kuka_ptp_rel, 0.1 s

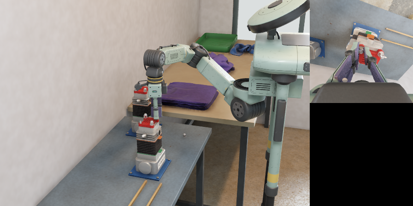R joints 43 113 -67 112 121 -101 -113, 595 136 255, 0 0 -100, -17 98 0, 11. Torso joints 603. Base. Camera 188 1638 992, 24 -88 -40, -97 -25 -3

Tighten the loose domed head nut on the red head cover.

PTP_REL {A1 -0.05, A2 -0.33, A3 0.19, A4 0.09, A5 -0.19, A6 -0.17, A7 11.83}
GRIP(0.0)
